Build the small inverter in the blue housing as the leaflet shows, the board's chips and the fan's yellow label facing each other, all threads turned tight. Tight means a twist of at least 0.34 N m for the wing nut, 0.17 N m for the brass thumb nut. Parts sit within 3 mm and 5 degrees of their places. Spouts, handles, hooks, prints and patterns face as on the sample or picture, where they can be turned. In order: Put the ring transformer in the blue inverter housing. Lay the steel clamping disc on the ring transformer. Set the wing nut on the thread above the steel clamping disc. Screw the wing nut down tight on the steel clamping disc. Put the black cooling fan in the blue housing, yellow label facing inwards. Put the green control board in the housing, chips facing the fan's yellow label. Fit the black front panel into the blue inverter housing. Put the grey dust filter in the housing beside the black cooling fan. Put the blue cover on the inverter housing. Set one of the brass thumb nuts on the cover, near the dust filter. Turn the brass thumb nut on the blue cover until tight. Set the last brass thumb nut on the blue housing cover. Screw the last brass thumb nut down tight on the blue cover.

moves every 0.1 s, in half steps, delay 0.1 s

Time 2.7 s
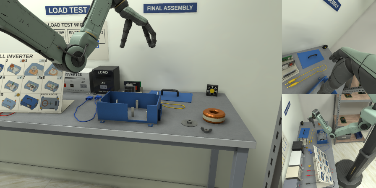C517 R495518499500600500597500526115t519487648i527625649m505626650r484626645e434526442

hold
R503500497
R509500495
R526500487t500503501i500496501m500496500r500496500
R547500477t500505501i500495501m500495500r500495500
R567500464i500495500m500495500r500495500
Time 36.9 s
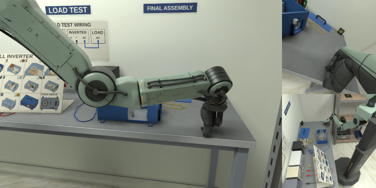C517 R562595429500600500538500593010t522536629i524577630m508552589r486548580e470538389

Rt500501500i500496500
Rt500502500i501495500
Rt500503500i501495500
Rt500499500i500500499
Rt500502499i500498499m500500499r500500499
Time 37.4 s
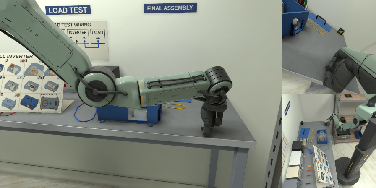C517 R562595429500600500538500593004t522538629i524571631m508552589r486548580e470538389

Rt501505497i501496497m500500496r500500496
Rt501506497i501494497
Rm500500496r500500496
Rt501507498i501493498m500500496r500500497
Rt500506498m500500496r500500497
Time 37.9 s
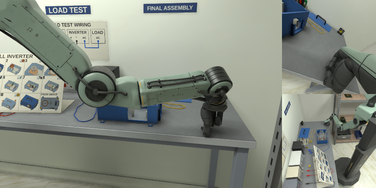C517 R562595429500600500538500593003t523539627i524570630m508553585r486548575e470538389

Ri501493497m500500496r500501497
Rt500507498m500500496r500501497
hold
R494498503m500500497r500501497
R487492506
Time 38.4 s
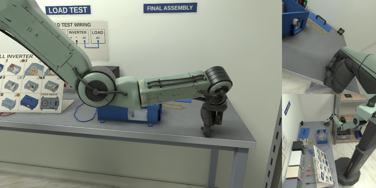C517 R562595429500600500538500593003t522539628i524570631m508553579r486549571e470538389

R471480515500504500500m500501498r500501498
R453468523500506500500
R436460531500506500500
R427454536500506500500
R421450538501508501500
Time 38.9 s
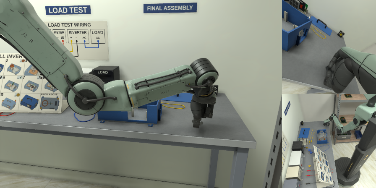C517 R552588434501600500541500591003t522540628i524570631m508554576r486551568e460545390

R418446541500508503500
R415444544500508503500
R414446542500508503500
R413452543500508503500
R413458543500508503500
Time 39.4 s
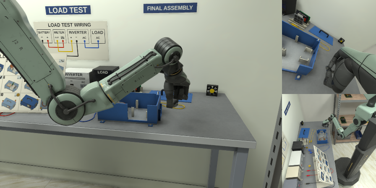C517 R529573445501600500548500588003t522540628i524570631m508554576r486551568e445554394

R410472546499508501500
R408486547499510501500
R404498549501510501500
R401504548501508501500
R403506547500508503500
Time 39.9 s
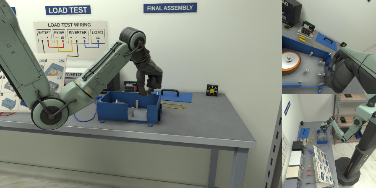C517 R504567457501600500556500583003t522540628i524570631m508554576r486551568e429559396

R405506547501510501500
R411514545501510501500
R421520538499508501500
R445526528500504500500
R467530517501502501500
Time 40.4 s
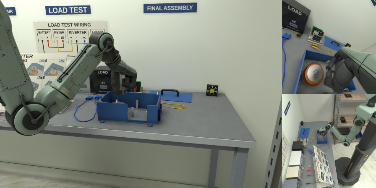C517 R478570470500600499564501577003t522540628i524570631m508554576r486551568e414562393

R484524506
R494514503t502506498r500501499
hold
hold
hold
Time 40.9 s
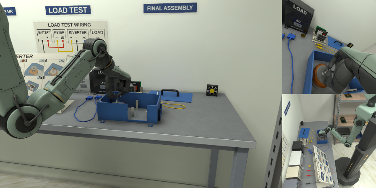C517 R473575472500600500564501577003t523539628i524570631m508554576r486552567e411563390

R501500499
hold
R500502500e496494496
Re493488493
Re493484493
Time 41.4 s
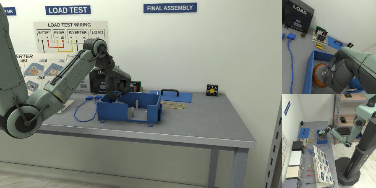C517 R473575472500600500564501577003t523539628i524570631m508554576r486552567e410562390

Re492482491
Re491478490
Re489476488
Re489472488
Re488468487
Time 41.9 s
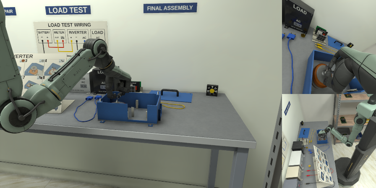C517 R473576472499600499564501577003t523539628i524570631m508554576r486552567e408556387

Re488466487
Re488464487
R500502500e488462487
Re489460488
Re489460488
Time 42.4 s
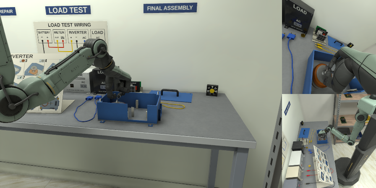C517 R473576472499600499564501577003t523539628i524570631m508554576r486552567e406547384

Re491460490
Re491460490
Re492460491
Re493460493
Re493460493
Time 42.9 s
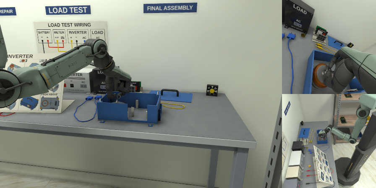C517 R473576472499600499564501577003t523539628i524570631m508554576r486552567e404535382

Re495460494
Re495460494
R500498500e496460496
Re497460497
Re497460497
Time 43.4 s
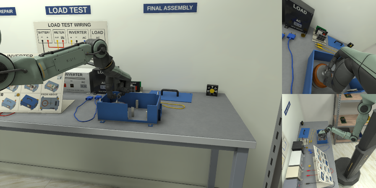C517 R473576472499600499564501577003t523539628i524570631m508554576r486552567e403524381

Rt500506498i502492495e497460497
Re499466499
Re499474499
R500498500e499478499
Re500482500
